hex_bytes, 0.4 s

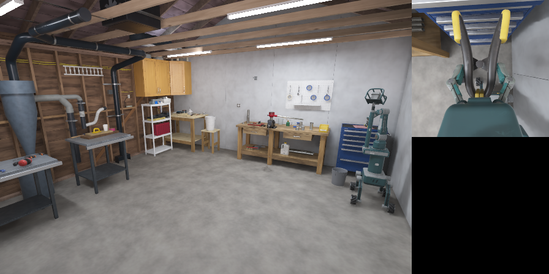R 2669 686 3447, 34 76 55, 85 0 -53, 57. Base. Camera 932, 0 24 97, 100 1 0

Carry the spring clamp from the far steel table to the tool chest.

8027FA8048008008005C1BB27BB7FF
